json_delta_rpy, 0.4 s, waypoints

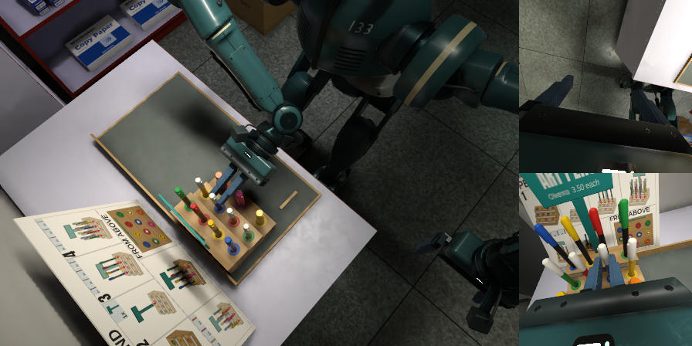R 521 58 147, 92 -1 -38, -1 -100 -1, 13. L 337 474 188, 0 0 -100, 0 -100 0, 110. Base. Camera 598 268 824, -24 -25 -94, -70 72 -2

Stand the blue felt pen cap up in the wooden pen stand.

{"right": {"position": {"x": 0.2, "y": -0.8, "z": -1.0}, "rotation": {"roll": -0.1, "pitch": 0.1, "yaw": 0.0}, "grip": 0.25}, "left": {"position": {"x": -0.1, "y": -0.2, "z": 0.2}}, "base": {"forward": -0.1, "left": -0.1, "turn_left": 0.0}}
